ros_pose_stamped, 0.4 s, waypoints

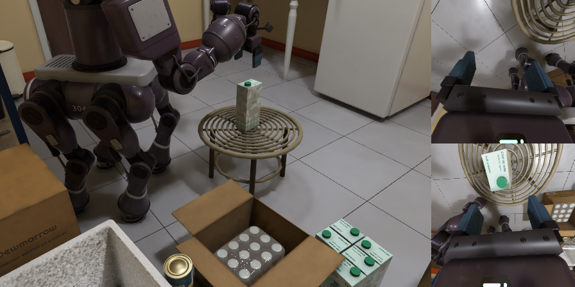R 566 120 602, 5 20 -98, 78 -62 -9, 84. L 421 395 570, 0 0 -100, 0 -100 0, 94. Camera 627 -1106 997, -12 83 -54, 99 15 0
right_pose: {position: {x: 0.5661, y: 0.1197, z: 0.6018}, orientation: {x: -0.899, y: -0.426, z: -0.067, w: 0.081}}
right_gripper: {position: 0.0840}
left_pose: {position: {x: 0.4210, y: 0.3950, z: 0.5703}, orientation: {x: -1.000, y: 0.000, z: 0.000, w: 0.000}}
left_gripper: {position: 0.0940}

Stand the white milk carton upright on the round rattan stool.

finished: true
